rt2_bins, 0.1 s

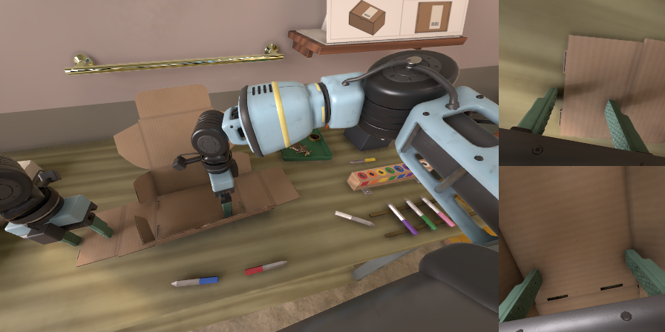R 526 -39 15, 0 0 -100, 100 2 0, 106. L 500 280 16, 0 -7 -100, -6 -100 7, 62. Base. Head -17 46. Camera 225 -24 432, 67 -20 -72, -29 -96 0

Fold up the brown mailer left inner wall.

0 128 128 128 128 128 128 7 129 125 127 128 128 128 111 128 128 128 128 128
